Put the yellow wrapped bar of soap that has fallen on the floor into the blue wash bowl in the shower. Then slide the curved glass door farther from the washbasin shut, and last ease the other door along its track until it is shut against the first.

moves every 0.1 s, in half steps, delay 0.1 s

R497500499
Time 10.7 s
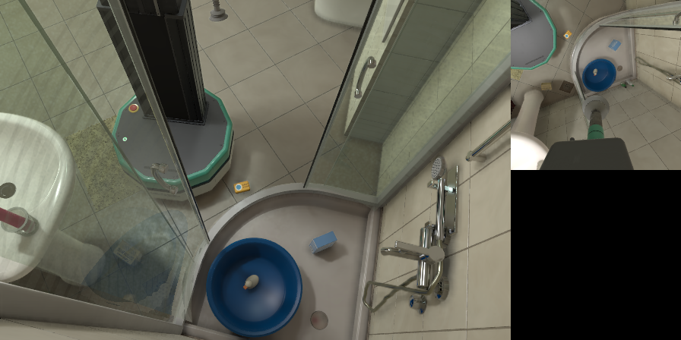C566 R480676423512593466590475464040e430543454

R499504498502508499500
R502508499503518498500
R503514501502526496500
R503516501502532496500
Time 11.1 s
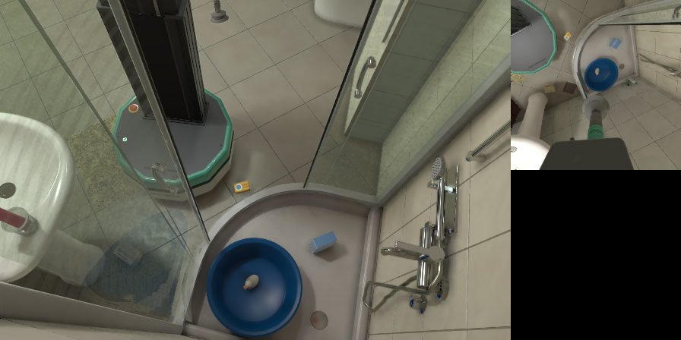C566 R481677423510593466586475456040e432544453

R503518501502536496500
R504518500503538493500
R504520500501538494500
R504520500501538494500
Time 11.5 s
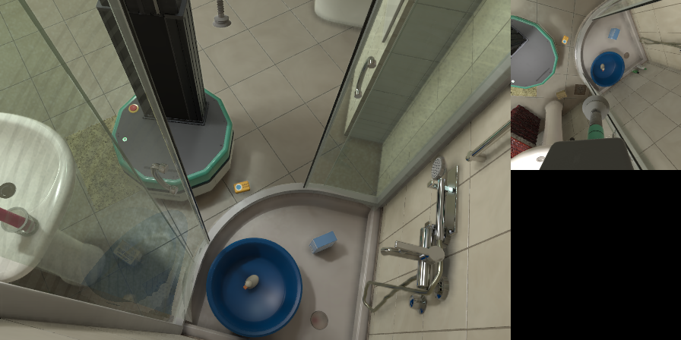C566 R482681423504594465571473435040e438547453

R504520500501538494500
R502520499500538493500
R502520499498538494500
R504520500498540494500
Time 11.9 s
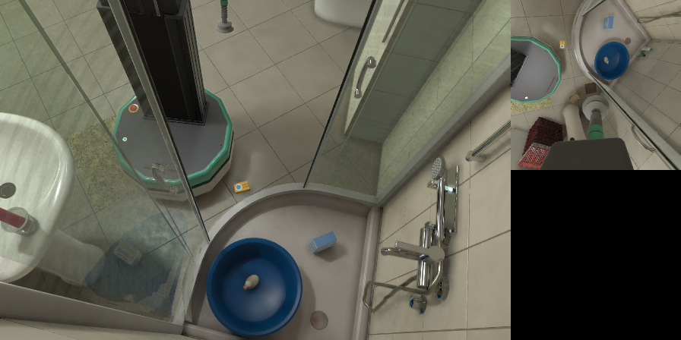C566 R484685423498594465548470418040e444550452

R504520500498538494500
R504522500497538492500
R504522500497538492500
R504522500497538492500
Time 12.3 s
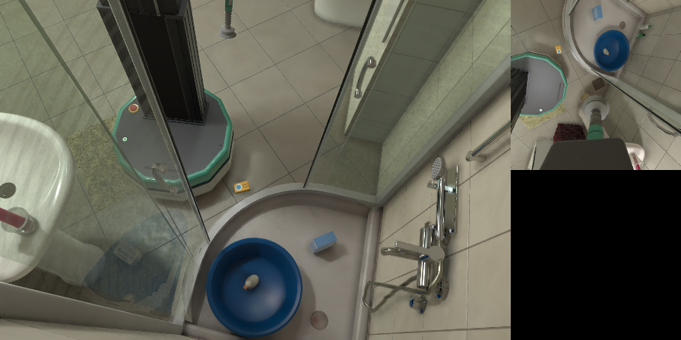C566 R485689423492593465522467408040e450555452

R503522498496538493500
R503524498496538493500
R504524500496538493500
R504524500493538493500
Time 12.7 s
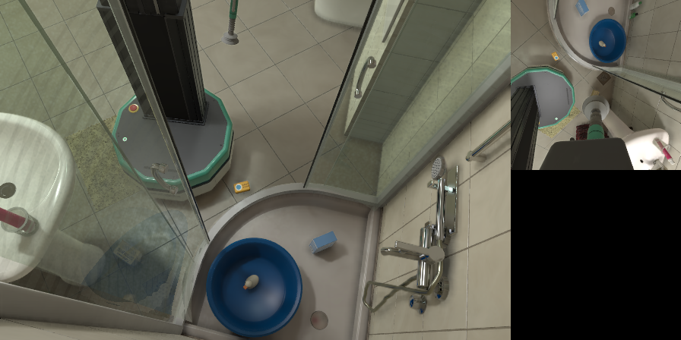C566 R487694422487593465493464407040e456560451

R504524500493536493500
R504524500493536493500
R503524498493538493500
R504526500493538493500
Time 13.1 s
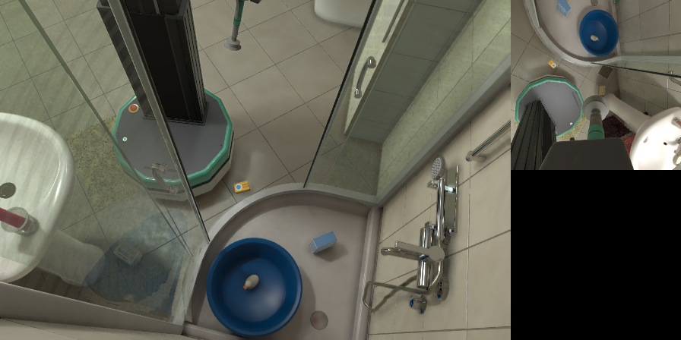C566 R488699422481592465467460414040e461565451

R504526500492536491500
R503526501492536491500
R502524499492536491500
R503526498492536491500
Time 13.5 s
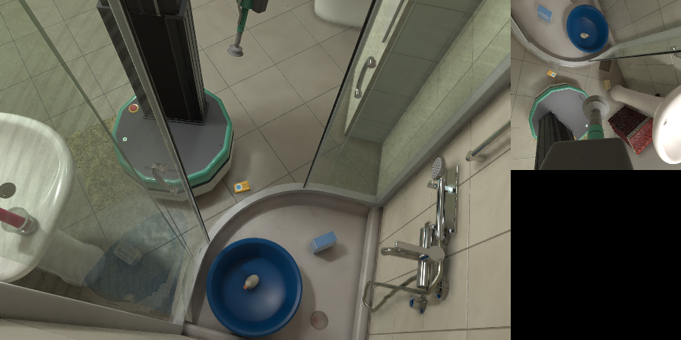C566 R489705422477591465443458429040e466572451

R503528498490538492500
R504528500490538492500
R504528500489536490500
R504526500489536490500
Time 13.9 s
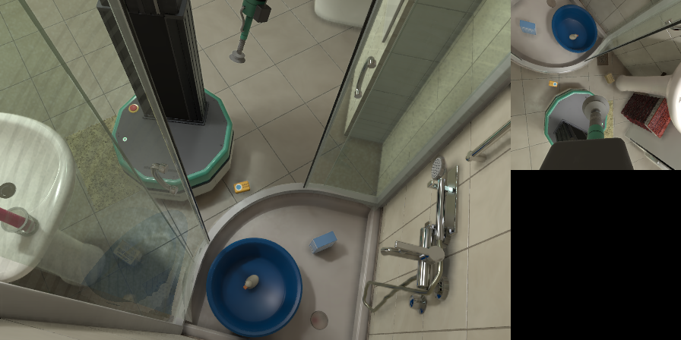C566 R491711422473590466423458451040e470578450

R504526500487536491500
R504528500487536491500
R504530500487534491500
R504530500489534490500
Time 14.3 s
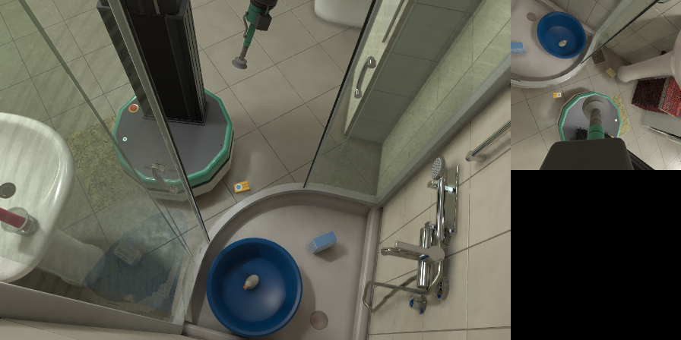C566 R492717422469588465411460477040e474585450

R504530500488534489500
R503528498486536490500
R504528500486534490500
R504528500487532491500
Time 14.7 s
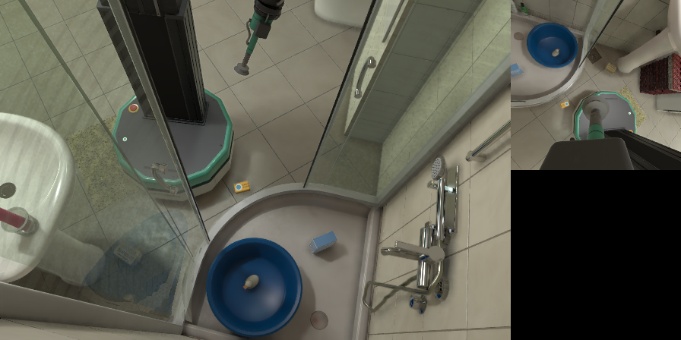C566 R493723422466587465406466505040e477593450

R503526501490528492500
R502522499490526492500
R502516499491518494500
hold
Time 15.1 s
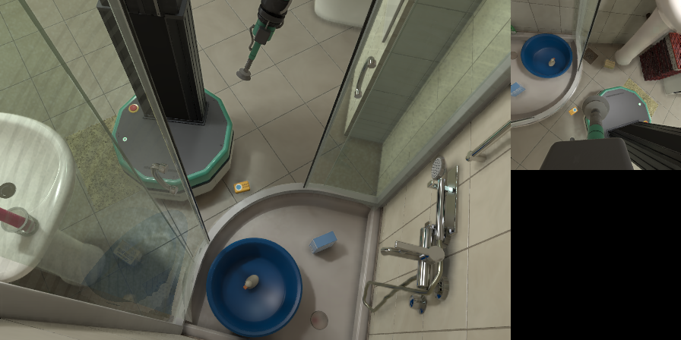C566 R495729422464587465408472527040e479599449

hold
hold
hold
hold
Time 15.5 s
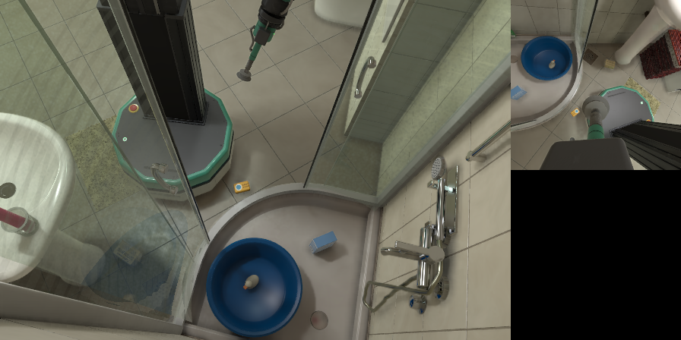C566 R495729422464586465408473528040e479600450

hold
R494498499
hold
hold
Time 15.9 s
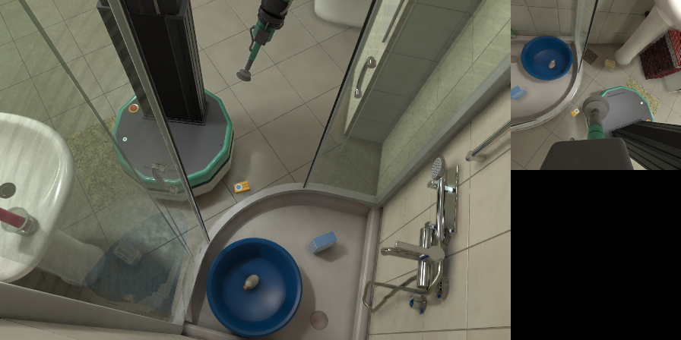C566 R495729422464586465408473528040e479600450

hold
R497502499
R497506499e503514498
R498512501e503520498
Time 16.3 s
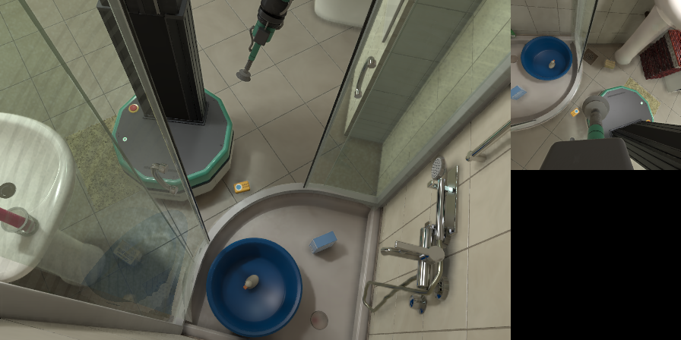C566 R494729422464586465408473528040e479600450

R498520501e503526498
R498526501e503532498
R497532499e503538498
R497538499e504544500
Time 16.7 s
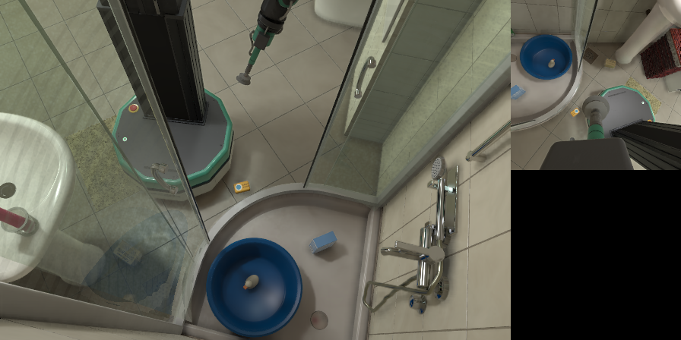C566 R495734422464586465408473528040e479604450

R497540499e504546500
R497538499e503544498
R497534499e502540499
R497534499e502540499
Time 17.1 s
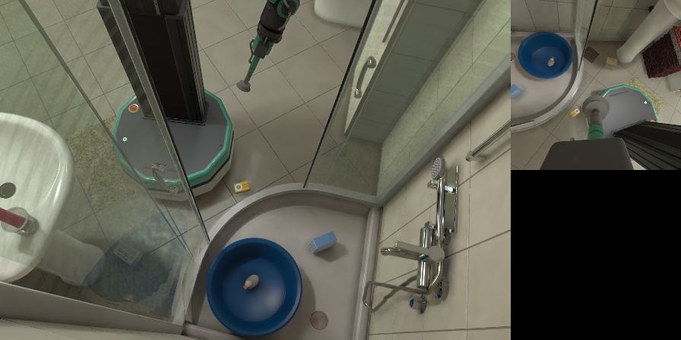C566 R494743422464586465408473528040e479613450

R498532501e502538499
R498530501e502536499
R497530499e502538499
R497532499e502540499
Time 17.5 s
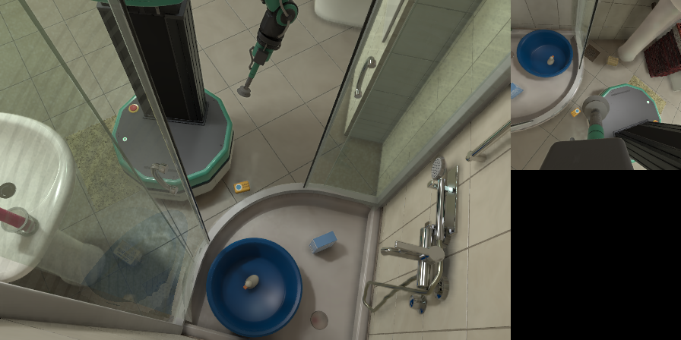C566 R495750422464587465408473528040e479620450

R497534499e502540499
R497532499e502540499
R497532499e502540499
R498534501e502540499
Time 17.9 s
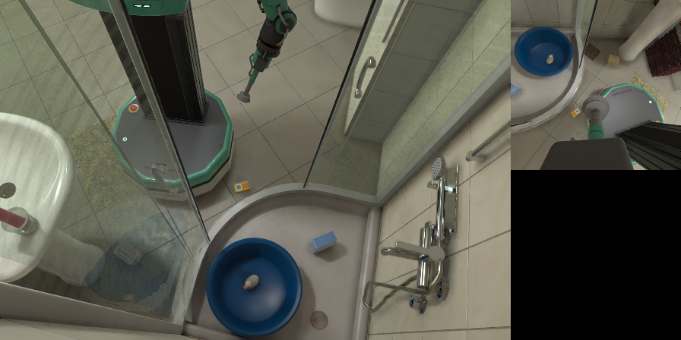C566 R495757421464586465408473528040e479627449

R497534502e502540499
R497534499e502540499
R497532499e503540498
R497528499e503534498
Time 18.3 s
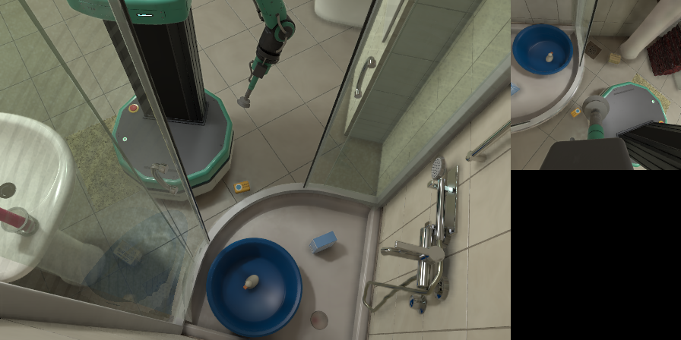C566 R494764422464586465408473528040e479634450

R498524501e502532499
R498526501e502534499
R497526499e502534499
R499528498e503534498
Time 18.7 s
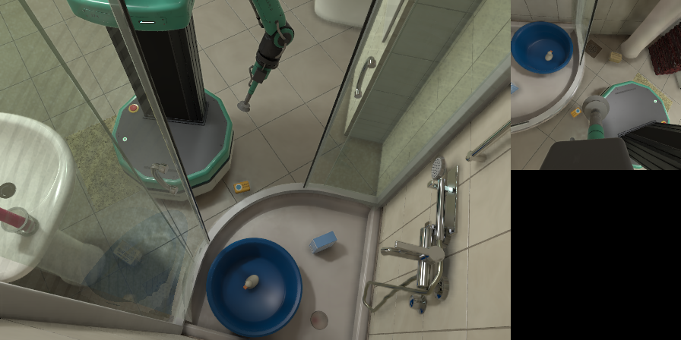C566 R494770422464586465408473528040e479640450

R499526498e503532498
R498522501e502528499
R498520501e502528499
R498522501e502528499
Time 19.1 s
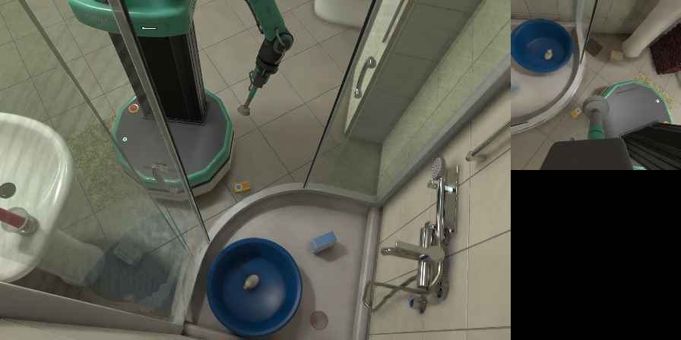C566 R494775422464587465408473528040e479646450

R497524499e502530499
R497524499e502530499
R499522498e502530499
R500522500e502530499
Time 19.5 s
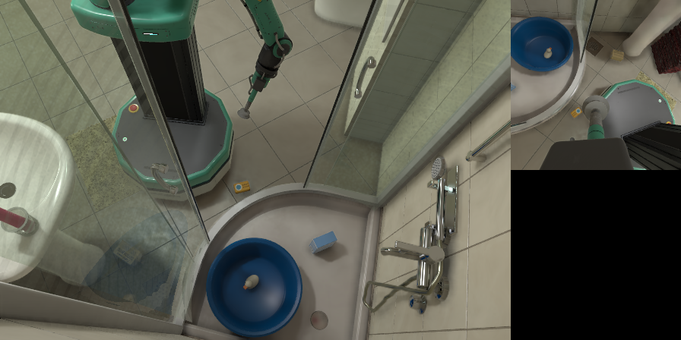C566 R494780422464586465408473528040e479651450

R498524501e502530499
R497524499e503530498
R497520499e503526498
R497518499e502524499
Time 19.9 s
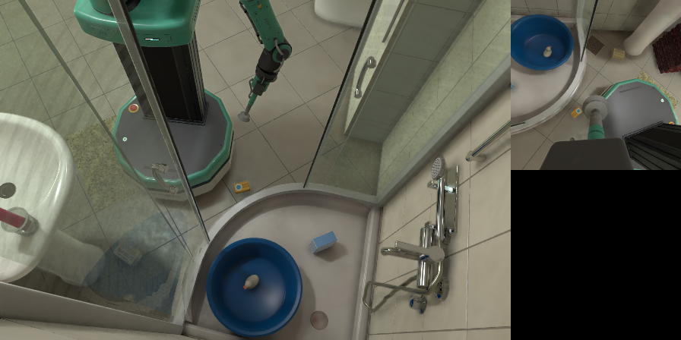C566 R494785422464586465408473528040e479656450

R498516501e502522499
R498516501e502522499
R500514500e502522499
R497518499e502526499
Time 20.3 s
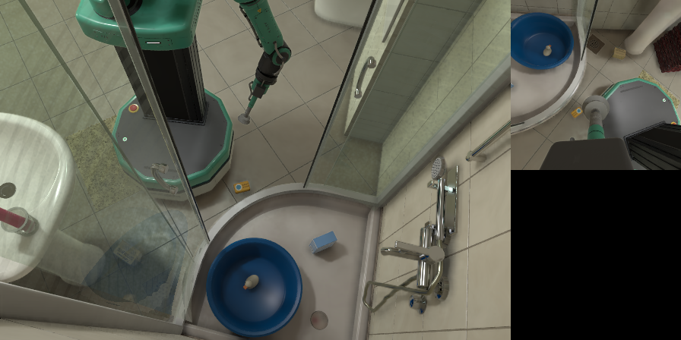C566 R494789422464587465408473528040e479659450

R497518499e502524499
R497516499e503524498
R497516499e503522498
R498512501e502520499
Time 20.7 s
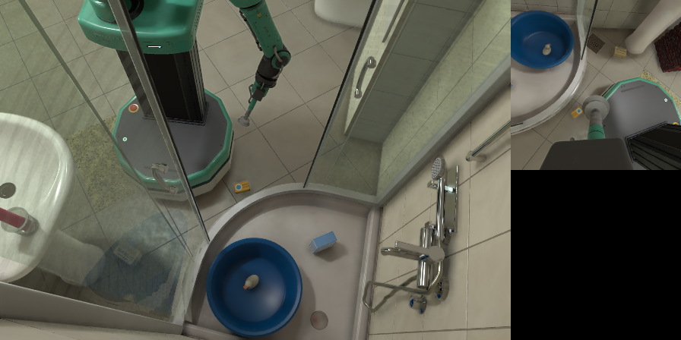C566 R494793422464586465408473528040e479663450

R500512500e502518499
R500514500e502520499
R497516499e502522499
R497514499e502520499
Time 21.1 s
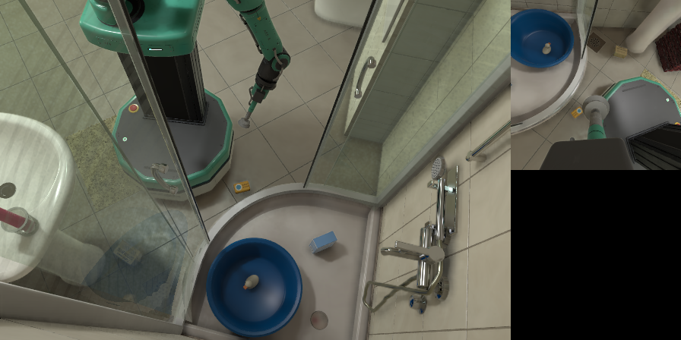C566 R494796422464586465408473528040e479666450

R497510499e502516499
R497512499e502518499
R498514501e502520499
R498514501e503522498
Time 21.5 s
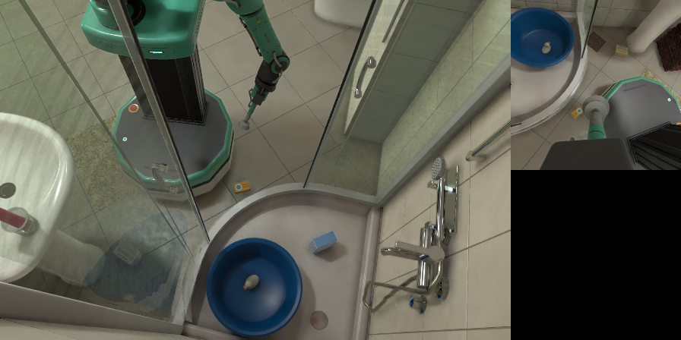C566 R494798422464587465408473528040e479669449

R498510501e502518499
R497512499e502518499
R499510498e502516499
R497512499e503518498
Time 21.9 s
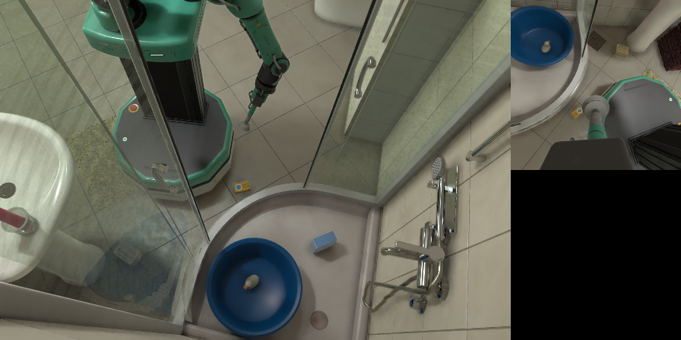C566 R494801422464586465408473528040e479672450

R498510501e502516499
R498510501e502518499
R500512500e502518499
R497510499e503518498
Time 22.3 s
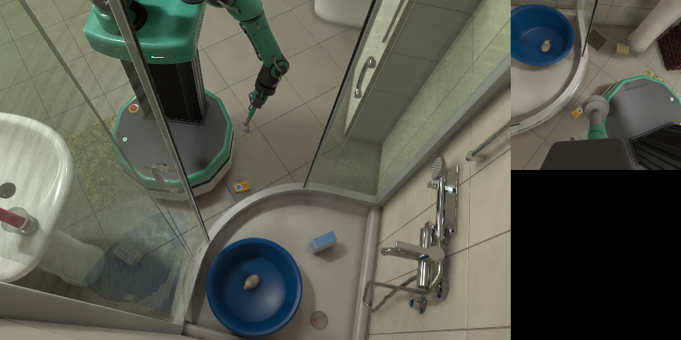C566 R495803422464587465408473528040e479674450

R497508499e502514499
R497506499e502512499
R498506501e502512499
R500506500e502512499
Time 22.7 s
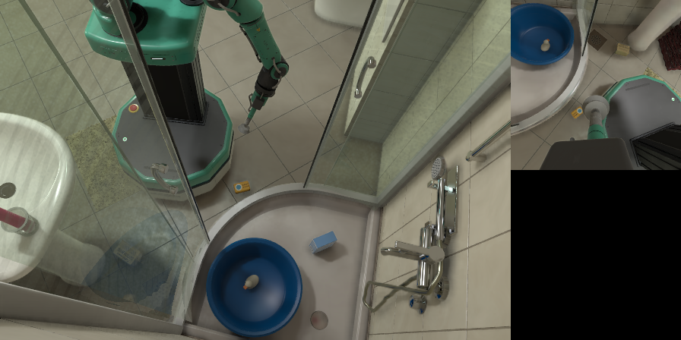C566 R494805422464586465408473528040e479676450

R499508498e502514499
R497506499e502514499
R497508499e502514499
R498508501e502516499
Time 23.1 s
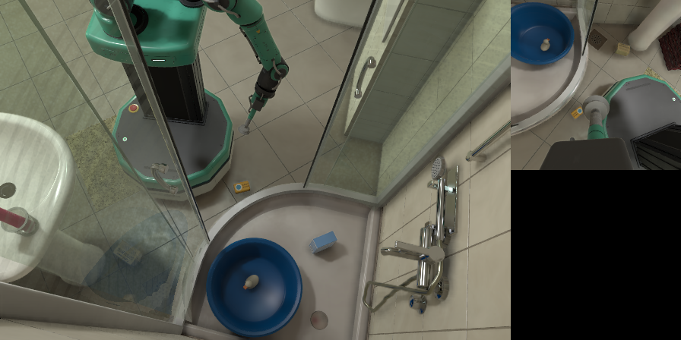C566 R494807422464587465408473528040e479678449

R498512501e503518498
Re502512499
R497504499e502510499
R497504499e502510499
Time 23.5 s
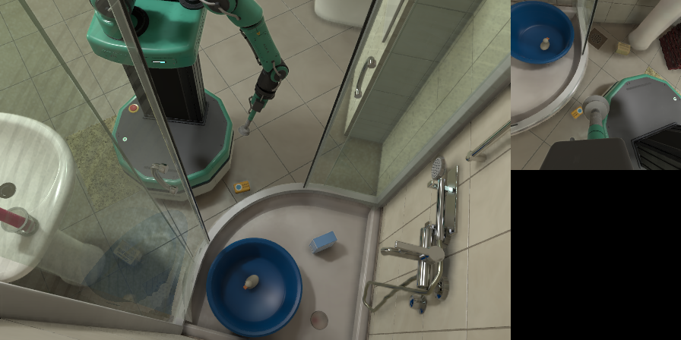C566 R494809422464587465408473528040e479679450

R497506499e502512499
R498506501e502512499
R500506500e502512499
R499506498e502512499
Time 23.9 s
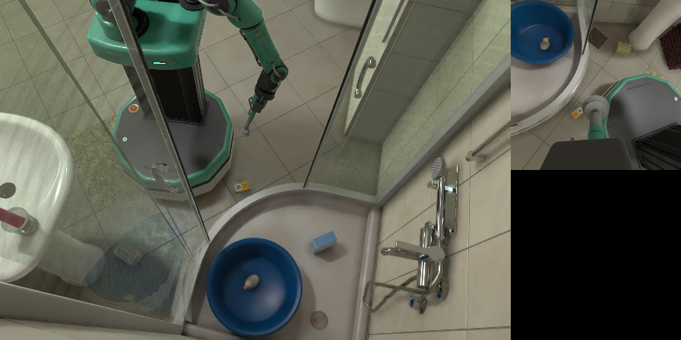C566 R494810422464587465408473528040e479681450

R497506499e502512499
R498506501e502512499
R498506501e502512499
R497506499e502512499
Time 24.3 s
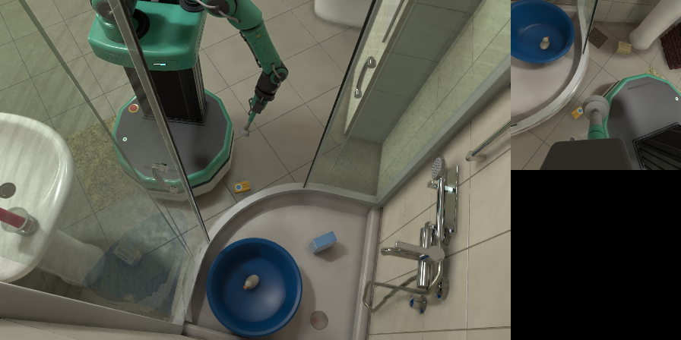C566 R494811422464587465408473528040e479682450

R497504499
hold
hold
Re502508499
R500504500e502510499
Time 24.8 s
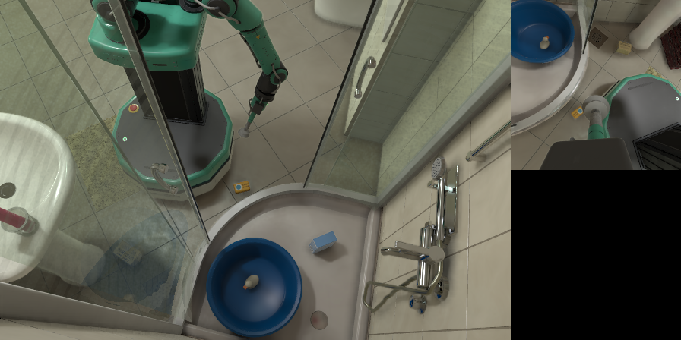C566 R494812422464586465408473528040e479683450

R500506500
hold
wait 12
R497502499
R497512499e502520499
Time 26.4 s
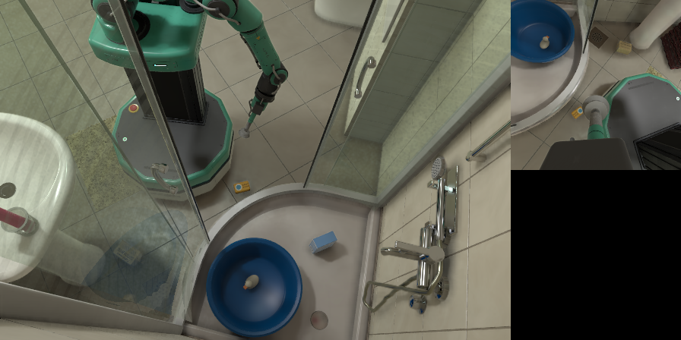C566 R495813422464586465408473528040e479684450

R498530501e502536499
R498546501e503550501
R500554500e504558500
R499552498e503558501
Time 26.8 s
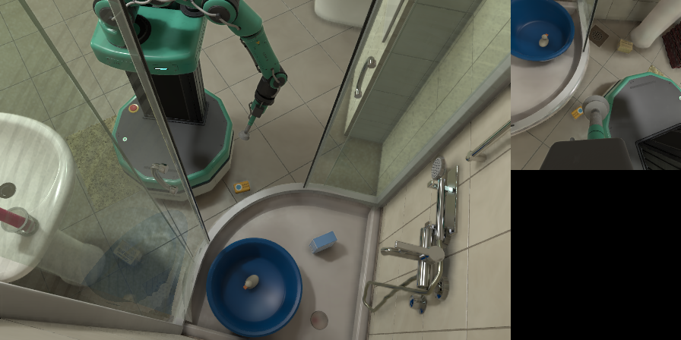C566 R494819422464586465408473528040e480690450

R499546498e502552499
R498538501e500544500
R498536501e500542500
R498530501e500538500
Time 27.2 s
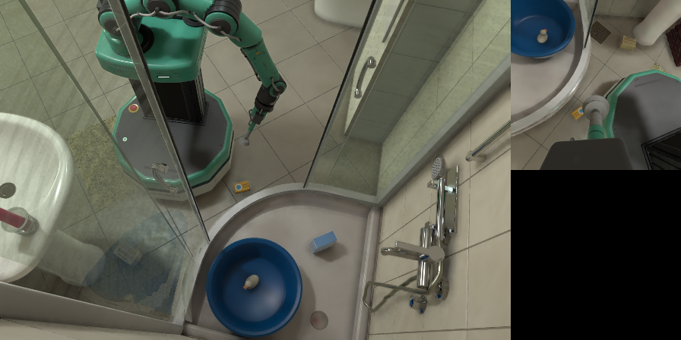C566 R494829422464586465408473528040e480700450

Re499524498
hold
hold
hold
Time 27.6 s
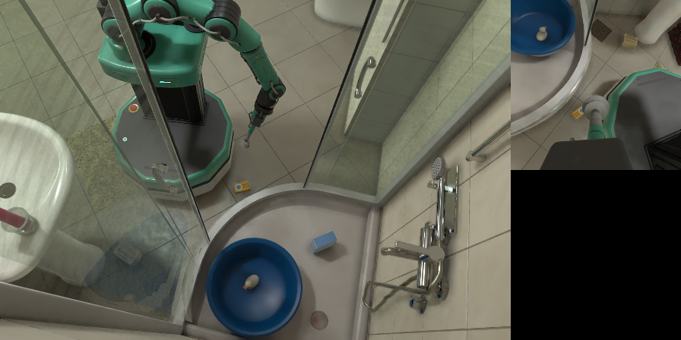C566 R495833422464587465408473528040e479704450

R499502498
hold
R497504499
R498508501e502514499
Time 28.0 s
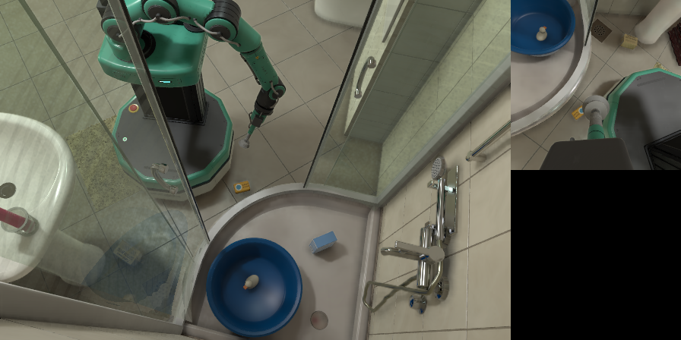C566 R495833422464586465408473528040e479704450

R498514501e502522499
R498522501e502528499
R500528500e503534498
R499534498e504540500
